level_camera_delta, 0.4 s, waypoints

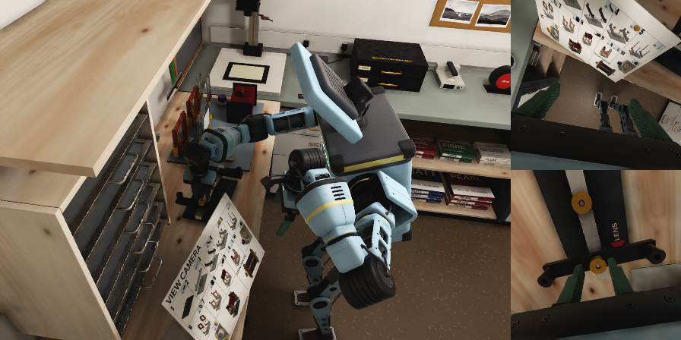R -168 1057 994, 0 100 0, 97 0 -25, 38. L 94 822 704, -26 97 -1, -4 0 100, 110. Base. Camera 1175, 2 68 73, 100 -3 0

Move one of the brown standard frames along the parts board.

R461453647500503500500 L500500500 B500500500
